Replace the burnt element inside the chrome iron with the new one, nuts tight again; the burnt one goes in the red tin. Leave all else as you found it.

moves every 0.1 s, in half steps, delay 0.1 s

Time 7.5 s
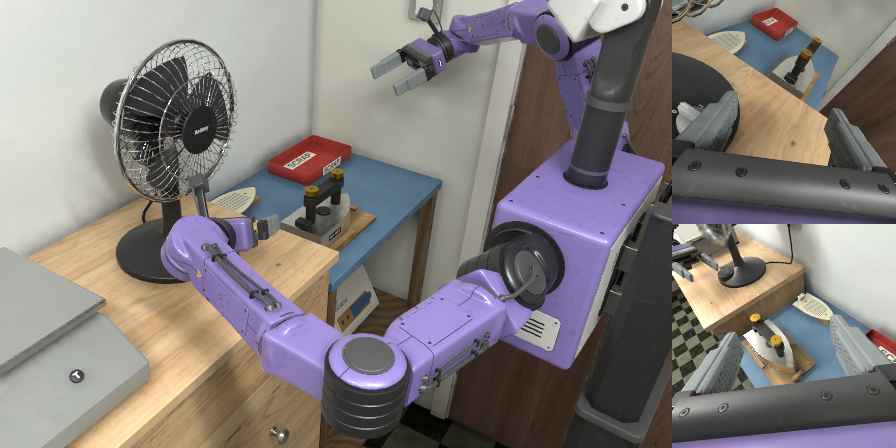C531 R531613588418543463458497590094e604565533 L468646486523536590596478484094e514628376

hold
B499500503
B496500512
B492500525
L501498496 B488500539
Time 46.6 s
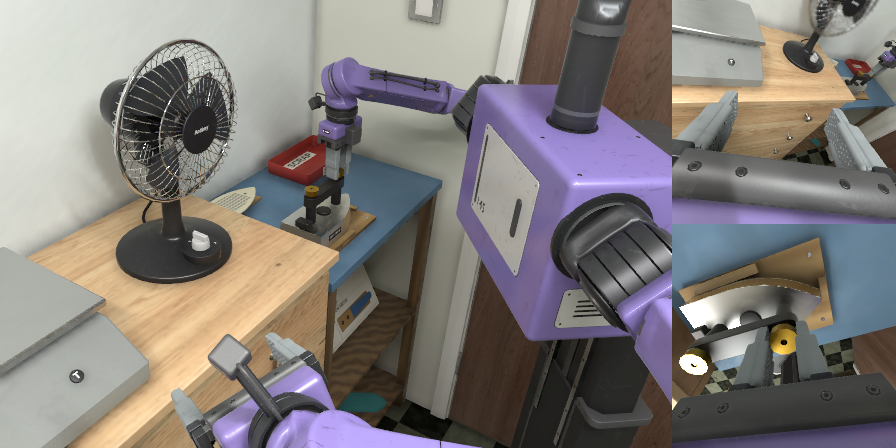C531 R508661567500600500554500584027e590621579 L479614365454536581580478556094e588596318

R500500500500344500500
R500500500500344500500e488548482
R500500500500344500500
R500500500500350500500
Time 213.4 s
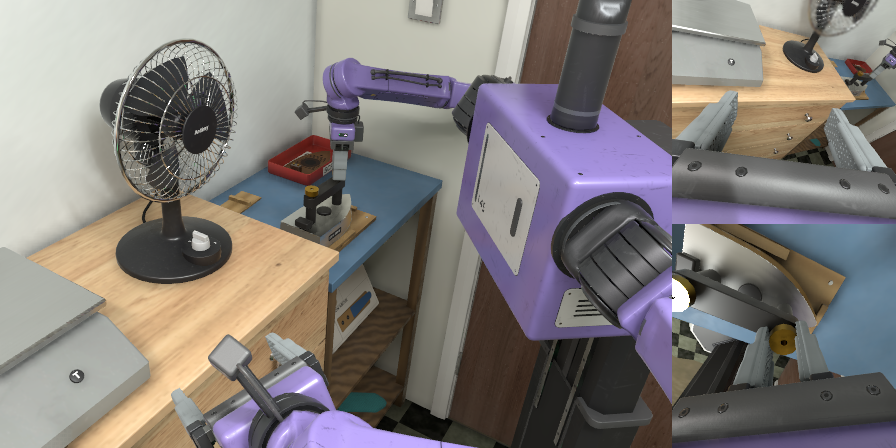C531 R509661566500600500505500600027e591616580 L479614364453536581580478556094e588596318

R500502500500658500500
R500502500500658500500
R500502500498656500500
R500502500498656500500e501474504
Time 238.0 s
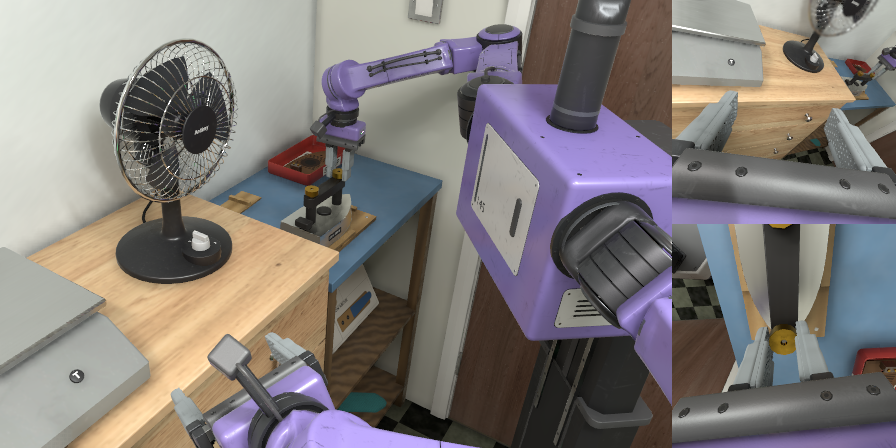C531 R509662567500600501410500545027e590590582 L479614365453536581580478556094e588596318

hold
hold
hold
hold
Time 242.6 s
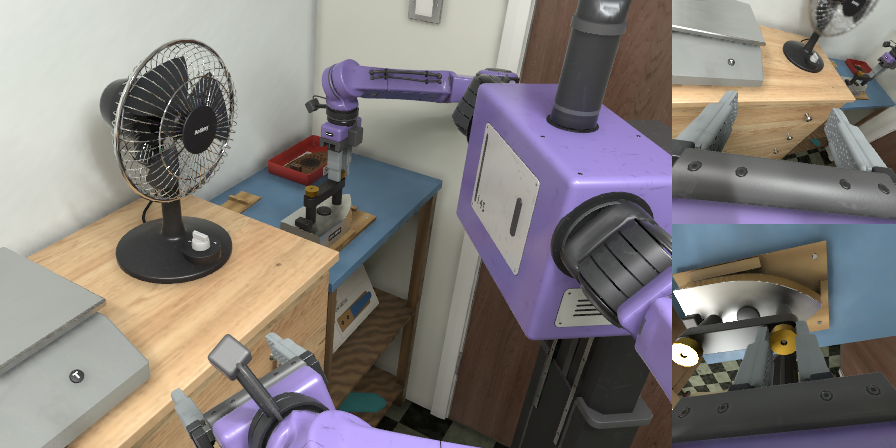C531 R509662566500600500552500585027e591612581 L479614364453536581580478556094e588596318

R500500500500580500500
R500500500500612500500e505484503
R500500500500634500500
R500500500500646500500
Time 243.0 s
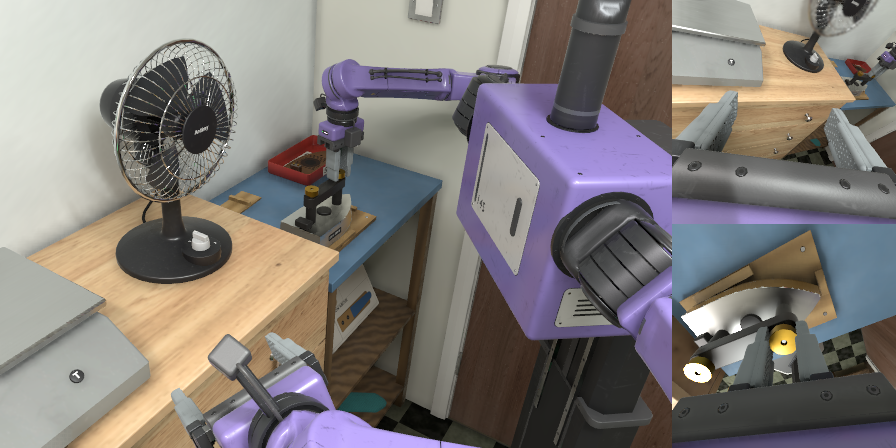C531 R509662566500600500577500564027e591610581 L479614364453536581580478556094e588596318

R500500500500650500500
R500500500500652500500
R500500500500652500500
R500500500500652500500e500480502
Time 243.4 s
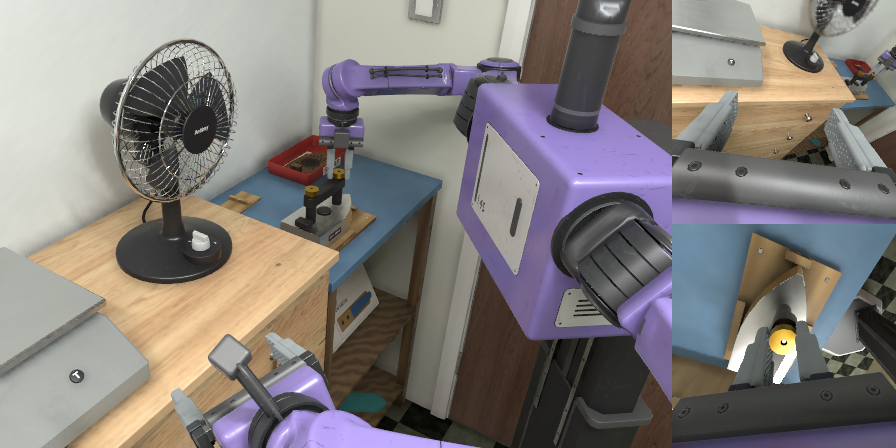C531 R509662566500600500600500491027e591606582 L479614364453536581580478556094e588596318

R500500500500652500500
R500500500500652500500
R500500500500652500500
R500500500500652500500
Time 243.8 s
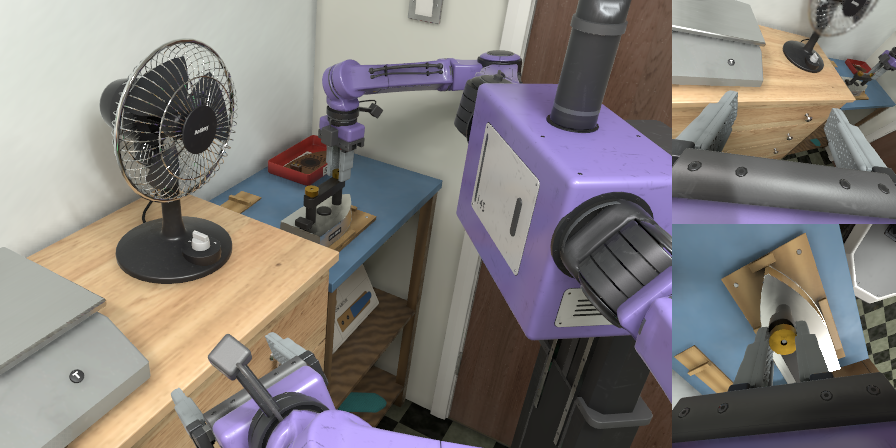C531 R509662566500600500562500422027e591603582 L479614364453536581580478556094e588596318

R500500500500652500500
R500500500500652500500
R500500500500652500500
R500500500500652500500
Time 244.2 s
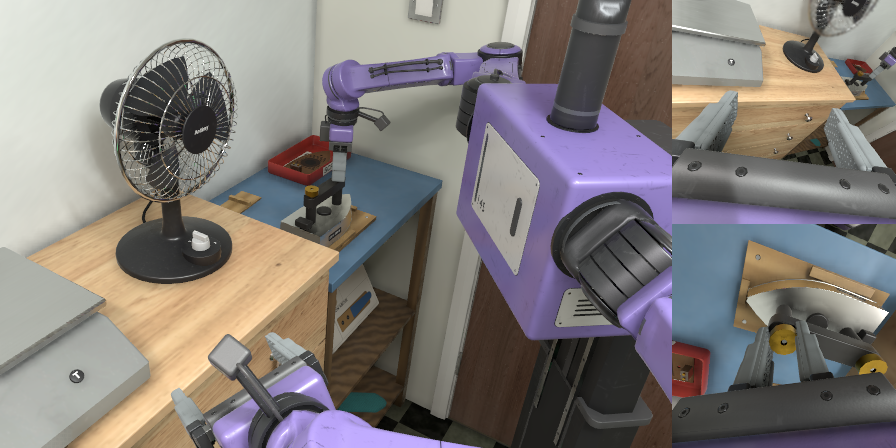C531 R509662566500600500486500401027e591599582 L479614364453536581580478556094e588596318

R500500500500652500500
R500500500500652500500e496482501
R500500500500652500500
R500500500500652500500
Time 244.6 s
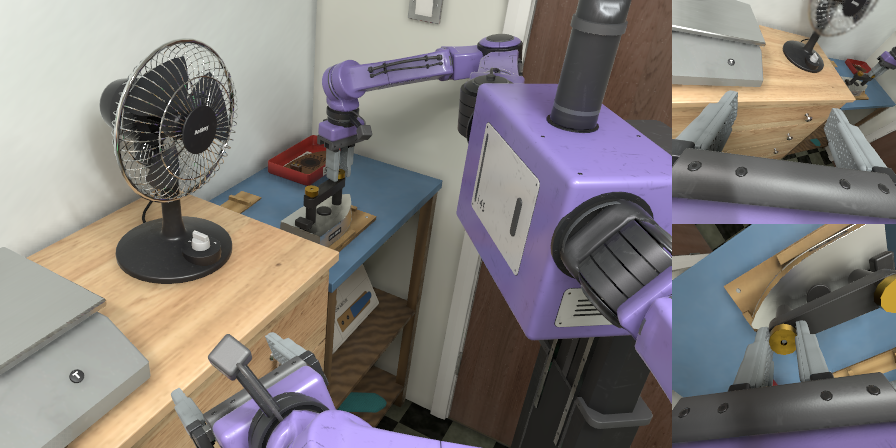C531 R509662566500600500419500442027e590595583 L479614364453536581580478556094e588596318

R502500500500640500500
R500500500500618500500
R500500500500584500500
R500500500500552500500
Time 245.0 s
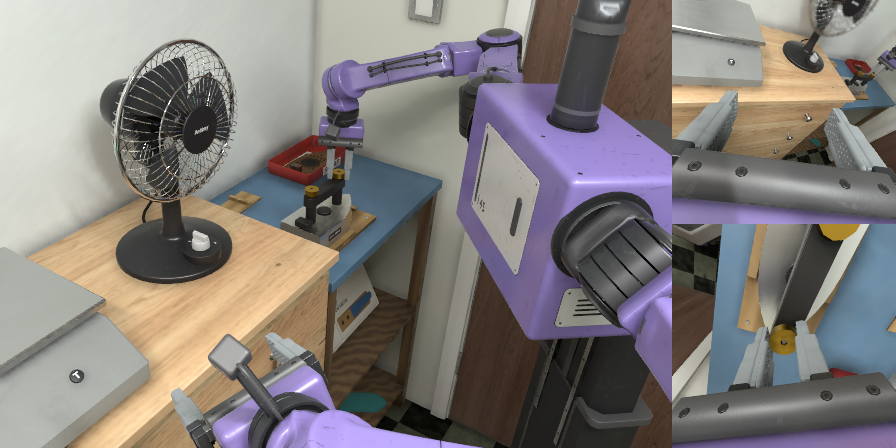C531 R509662566500600501401500511027e590592583 L479614364453536581580478556094e588596318

R500500500500528500514
hold
hold
hold
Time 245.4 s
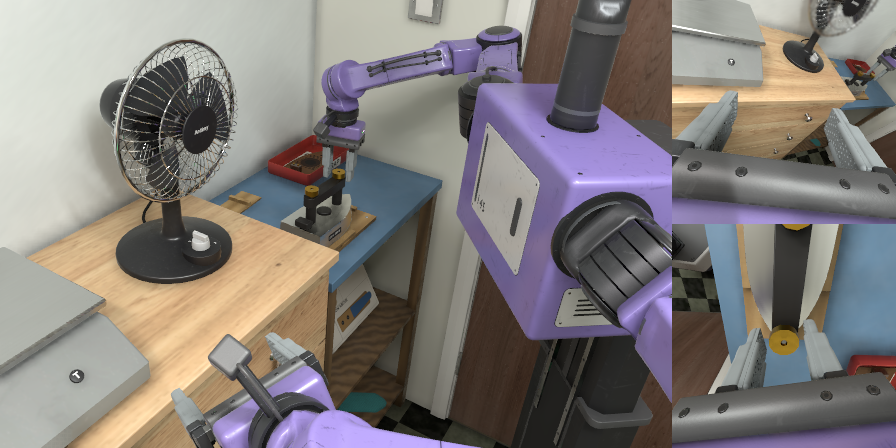C531 R509662566500600500405500532042e590591583 L479614364453536581580478556094e588596318

hold
hold
R502488502
R500474502500500502500
R498450502505500507500
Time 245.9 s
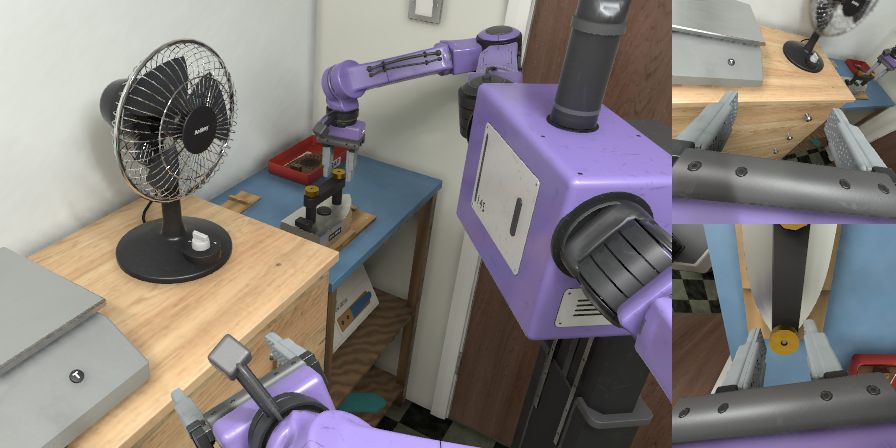C531 R509662566500600501406500533042e590591582 L479614364453536581580478556094e588596318

R493428505511500514506
R484410513521500523500
R474400523528500531518
R460398536534500538500
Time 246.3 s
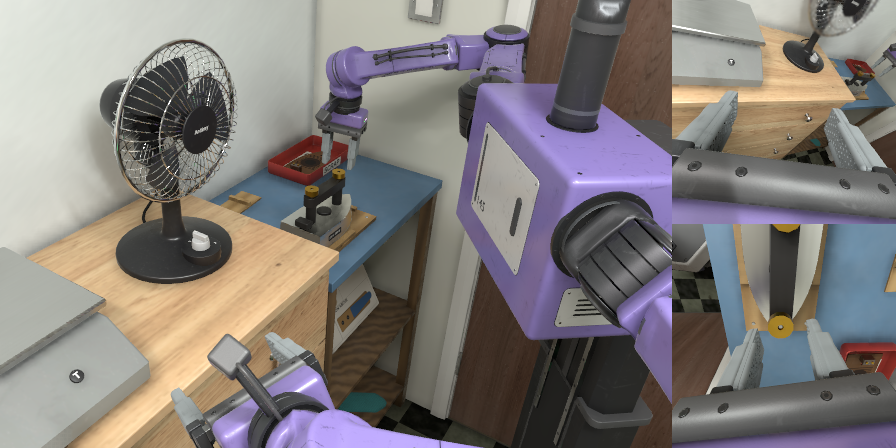C531 R508652567494600505406493533048e593590581 L479614365454536581580478556094e588596318

R450400546536500540508
R444412549534500538500
R446426549531500535500
R454450539524500528500e500518502
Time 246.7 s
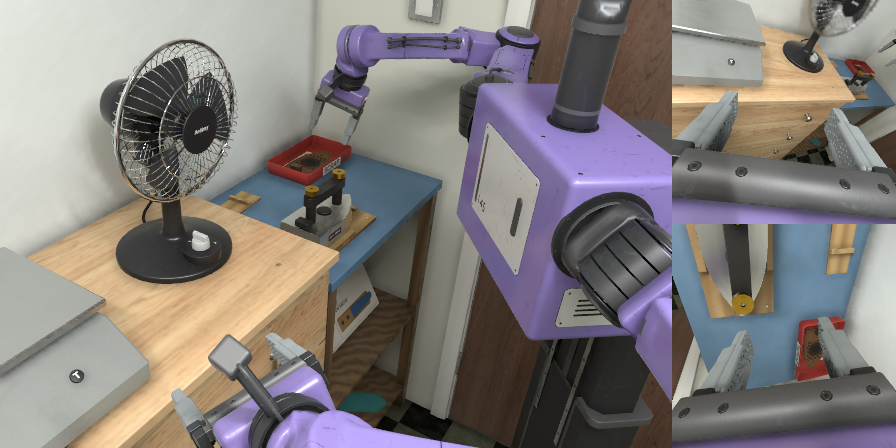C531 R501637573475594523410468530070e597591580 L479614364453536581580478556094e588596318

R467472529518500519500
hold
R491498508505500505500
hold
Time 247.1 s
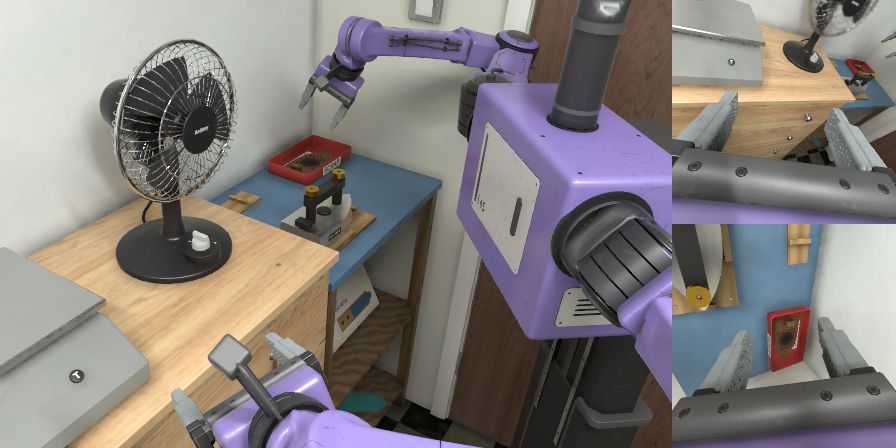C531 R495631578463587533415455525070e596593580 L479614364453536581580478556094e588596318

hold
R500500500
hold
hold
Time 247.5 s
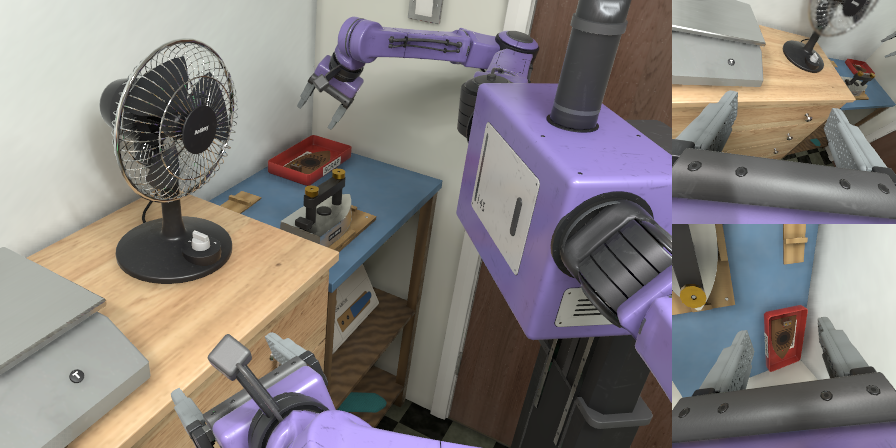C531 R495631579463587533415454525070e596593580 L479614364453536581580478556094e588596318

hold
hold
hold
hold
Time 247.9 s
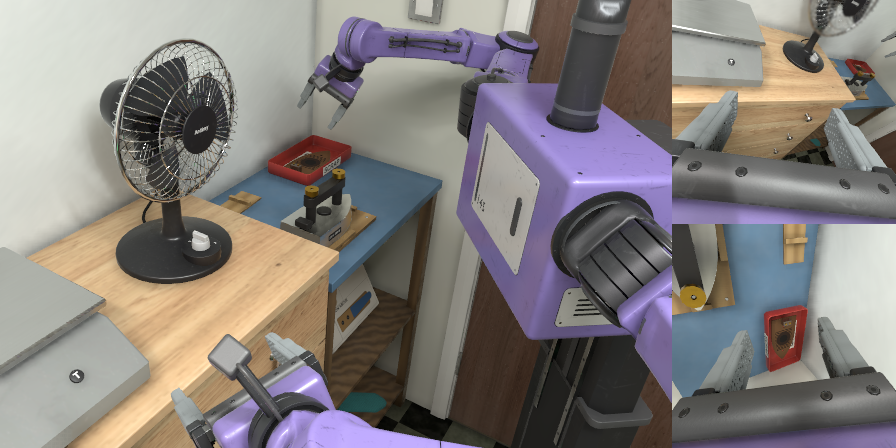C531 R495631579463587533415454525070e596593580 L479614364453536581580478556094e588596318

hold
hold
hold
hold
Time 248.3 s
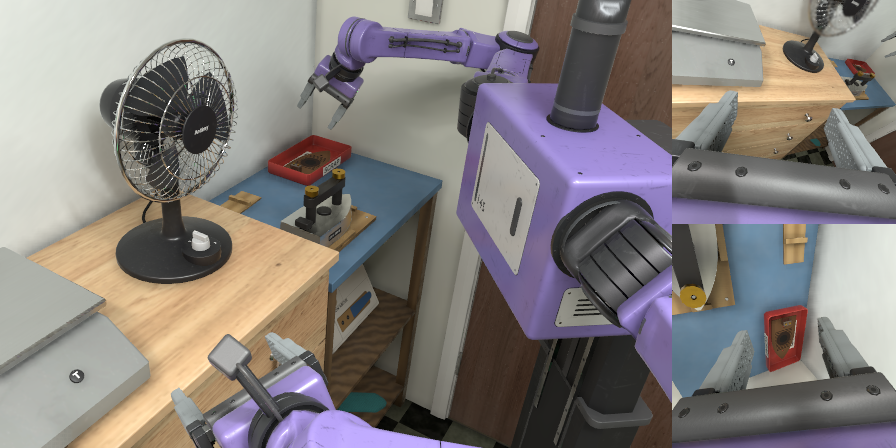C531 R495631579463587533415454525070e596593580 L479614364453536581580478556094e588596318

done
